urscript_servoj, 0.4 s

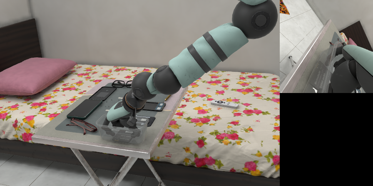R joints -98 -27 91 33 -28 -9, 110 221 14, 33 -9 -94, 26 96 0, 36, tips 15 11 115, 24 81 116, 5 44 66, -12 42 58, -28 40 53. Torso joints 278. Base. Camera -760 -7 521, 91 17 -38, 16 -98 -6
servoj([-1.7053, -0.4772, 1.5814, 0.5806, -0.4889, -0.1552])
rq_move(160)
set_thumb([0.015, 0.011, 0.115])
set_index([0.024, 0.081, 0.116])
set_middle([0.005, 0.044, 0.066])
set_ring([-0.012, 0.042, 0.058])
set_little([-0.028, 0.040, 0.053])
set_torso([0.278])
set_base([0.000, 0.000, 0.0000])

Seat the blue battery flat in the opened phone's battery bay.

servoj([-1.7219, -0.5024, 1.6637, 0.6112, -0.5404, -0.1858])
rq_move(159)
set_thumb([0.016, 0.012, 0.115])
set_index([0.024, 0.082, 0.116])
set_middle([0.005, 0.044, 0.072])
set_ring([-0.012, 0.041, 0.063])
set_little([-0.028, 0.038, 0.058])
